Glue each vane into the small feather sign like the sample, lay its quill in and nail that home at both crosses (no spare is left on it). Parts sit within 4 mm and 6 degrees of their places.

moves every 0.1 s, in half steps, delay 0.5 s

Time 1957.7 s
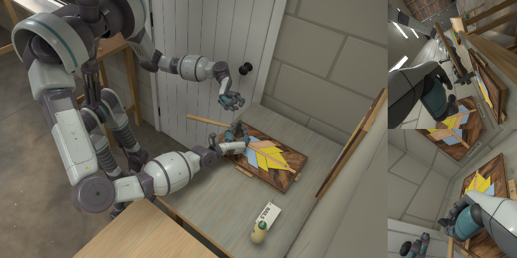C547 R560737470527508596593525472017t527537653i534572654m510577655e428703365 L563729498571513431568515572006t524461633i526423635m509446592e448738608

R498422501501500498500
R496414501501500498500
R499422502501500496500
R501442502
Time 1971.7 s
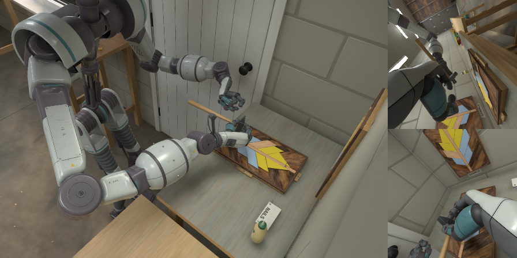C547 R558719454531542586590518459015t535537653i534573654m509572654e426680350 L563729498571513431568515572006t524461633i526423635m509446592e448738608

R493508448465504517500e517448493
R495516447465504517500e518458497
R495524449467504516500e521466502
R496524451467504514500e522470504
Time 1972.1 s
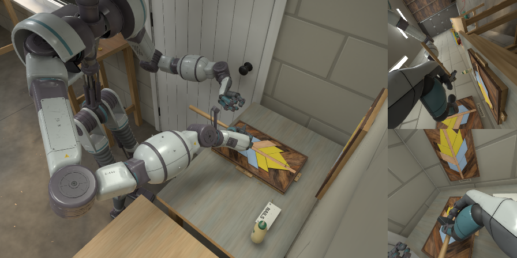C547 R557719442529564571586515452015t536537653i534572654m509572653e428664346 L563729498571513431568515572006t524461633i526423635m509446592e448738608

R495530449465504515500e525476507
R495534449465506517500e528482510
R496538451467506516500e531486512
R496544451467504514500e534492515
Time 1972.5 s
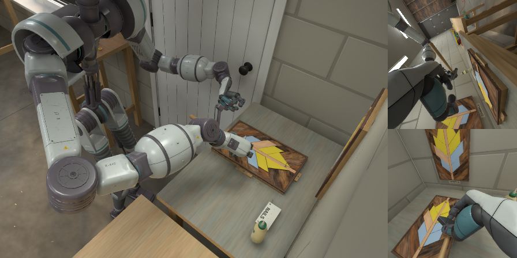C547 R555723430523583551583511445015t536537653i534572654m509572653e431656345 L563729498571513431568515572006t524461633i526423635m509446592e448738608

R496550451465504515500t500536485m499488494e536498516
R497544455467504514500e537498518
R497538463472504512500e530500518
R498530473482504510500e523504514
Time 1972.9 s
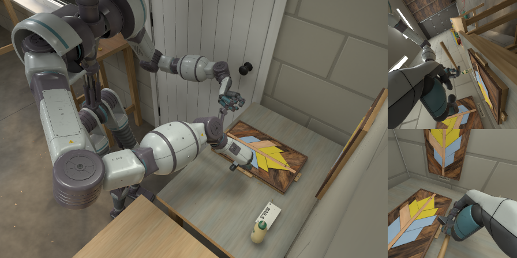C547 R554731418516595528580505440015t536537653i534572654m509572653e437652347 L563729498571513431568515572006t524461633i526423635m509446592e448738608

R500534485491502505500e515512510
R497544497e511520509
R500542500e507522508
R501536502500500500500t498536486m499489495e504520507
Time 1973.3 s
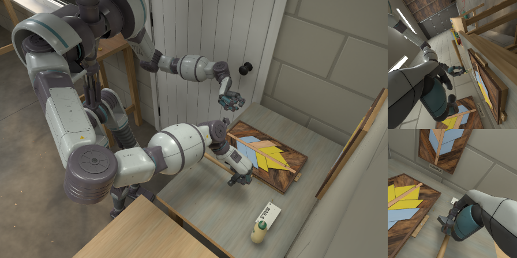C547 R553741407507600505578497437015t536537653i534572654m508572653e443652350 L563729498571513431568515572006t524461633i526423635m509446592e448738608

R499530502e504516505
R500518500e503510503
R500510500e501506502
R498512501t498535486m500490495e501506502
